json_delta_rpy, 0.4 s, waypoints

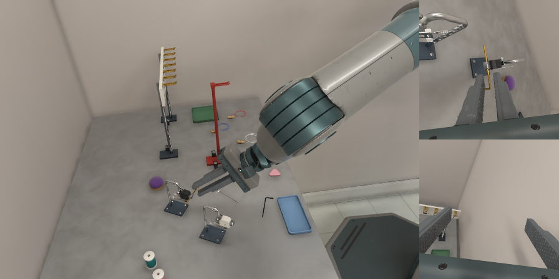R 677 49 640, 84 40 -37, 51 -82 28, 128. L 481 608 85, 66 49 -57, 57 17 80, 16. Camera -49 1059 769, 58 -56 -59, -73 -67 -8

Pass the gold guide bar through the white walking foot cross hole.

{"right": {"position": {"x": -0.2, "y": -0.1, "z": 0.2}, "rotation": {"roll": 0.1, "pitch": -0.1, "yaw": 0.0}}, "left": {"position": {"x": 6.2, "y": 4.5, "z": -5.7}}}
